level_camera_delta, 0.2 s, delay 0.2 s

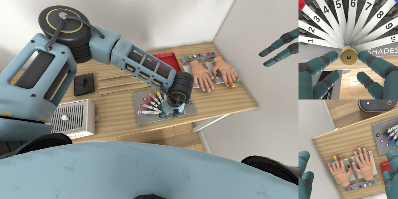R 383 214 229, 0 100 0, -99 0 11, 112, tips 19 -66 131, 19 66 131, -19 66 131, -19 -66 131. L 92 494 180, 0 100 0, 99 0 13, 29, tips 19 22 132, 19 -23 131, -19 -22 131, -19 22 131. Base. Head 6 63. Camera 1377, 0 89 45, 100 0 0

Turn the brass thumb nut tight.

R500500500 L515500512500376500499t500500500i500500500m500501500r500500500 B500500500
